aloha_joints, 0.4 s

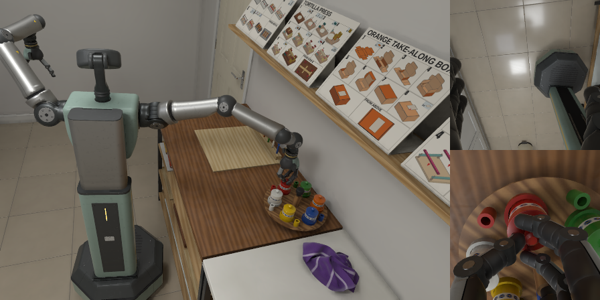R joints 32 121 -146 47 42 60 -173, -163 -865 115, 0 -7 -100, 10 -99 7, 12, tips 0 -8 144, 23 -1 144, 0 21 147, -23 0 145. L joints -18 147 21 87 -84 53 -159, 490 413 319, 0 0 -100, 0 -100 0, 126, tips 0 76 145, 23 -74 147, 0 -74 147, -23 -74 147. Torso joints 684. Base. Camera -1278 -278 1104, 79 -18 -58, -14 -98 12
[-0.318, 2.564, 0.369, 1.523, -1.459, 0.929, -2.771, 1.00, 0.000, 0.076, 0.145, 0.023, -0.074, 0.147, 0.000, -0.074, 0.147, -0.023, -0.074, 0.147, 0.563, 2.109, -2.554, 0.814, 0.741, 1.043, -3.013, 0.09, 0.000, -0.008, 0.144, 0.023, -0.001, 0.144, 0.000, 0.021, 0.147, -0.023, 0.000, 0.145, 0.684, 0.000, 0.000, 0.000]

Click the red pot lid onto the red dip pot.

[-0.319, 2.565, 0.369, 1.523, -1.460, 0.929, -2.772, 1.00, 0.000, 0.076, 0.145, 0.023, -0.074, 0.147, 0.000, -0.074, 0.147, -0.023, -0.074, 0.147, 0.563, 2.113, -2.549, 0.810, 0.743, 1.051, -3.011, 0.00, 0.000, -0.002, 0.141, 0.023, 0.000, 0.145, 0.000, 0.011, 0.144, -0.023, 0.000, 0.144, 0.684, 0.000, 0.000, 0.000]
